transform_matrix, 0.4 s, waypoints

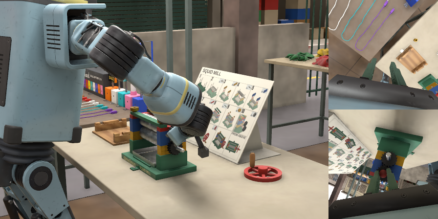R 228 -419 140, 45 78 -44, -84 21 -50, 20. L 400 359 320, 0 0 -100, 26 -96 0, 38. Base. Camera -760 -1410 544, 67 71 -23, 73 -69 -2
right matrix: 0.300 -0.839 0.454 0.228 -0.595 0.208 0.777 -0.419 -0.746 -0.503 -0.437 0.140; gripper: 0.020
left matrix: 0.964 0.264 -0.002 0.400 0.264 -0.964 -0.003 0.359 -0.002 0.002 -1.000 0.320; gripper: 0.038
base: 0.000 0.000 0.000

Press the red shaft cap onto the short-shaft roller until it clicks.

right matrix: 0.303 -0.841 0.448 0.230 -0.590 0.204 0.781 -0.412 -0.748 -0.502 -0.434 0.140; gripper: 0.000
left matrix: 0.964 0.264 -0.002 0.400 0.264 -0.964 -0.005 0.361 -0.004 0.004 -1.000 0.319
